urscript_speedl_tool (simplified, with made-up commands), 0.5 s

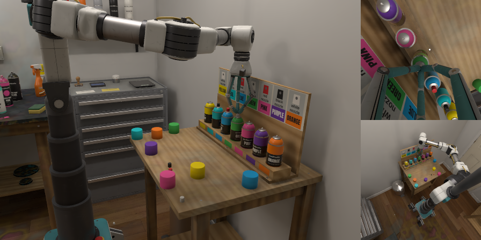R 235 346 1103, 0 100 0, -80 0 61, 1, tips 0 -8 198, 5 3 198, -6 4 198. Base. Camera 1364, 0 33 94, 100 -1 0

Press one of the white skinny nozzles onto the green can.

speedl(in_tool([0.000, -0.001, -0.019, 0.00, 0.00, 0.00]), a=5)
rq_move(220)
set_thumb([0.000, -0.051, 0.012])
set_index([0.060, 0.035, 0.018])
set_middle([-0.056, 0.033, 0.020])
set_base([0.000, 0.000, 0.000])
